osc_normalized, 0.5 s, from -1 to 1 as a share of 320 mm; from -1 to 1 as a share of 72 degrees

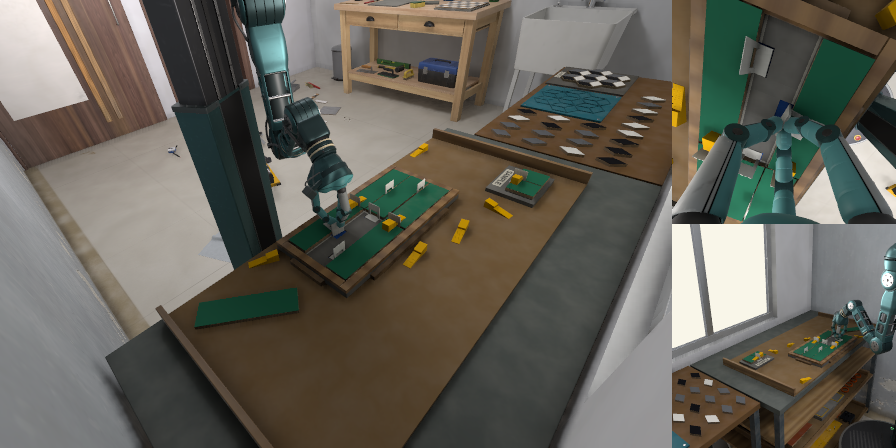R 316 -257 61, 11 -9 -99, -79 60 -15, 1, tips 0 -11 153, 7 4 152, -7 4 152. Base. Camera 521 -842 563, -26 72 -64, 96 28 -7

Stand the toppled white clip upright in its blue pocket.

[0.003, -0.009, 0.005, 0.089, 0.122, 0.099, 1.00, 0.000, 0.000, 0.000, 0.000, -0.003, 0.002, -0.003, -0.003, 0.003, 0.000, 0.000, 0.000]
